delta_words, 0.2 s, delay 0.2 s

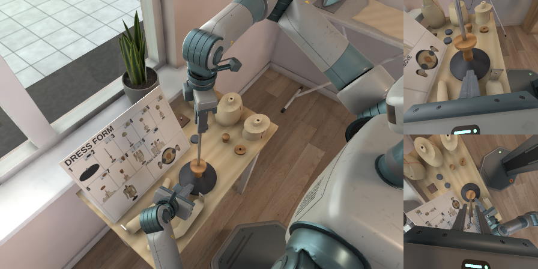R 17 605 470, 1 100 0, 23 0 -97, 23. L -12 919 412, 36 66 66, 88 0 -47, 0. Base. Camera 948, 3 81 58, 100 -4 0

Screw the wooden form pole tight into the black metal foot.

R left 1 cw 1 close 23 L down 7 away 1 tipnear 1 B500500500
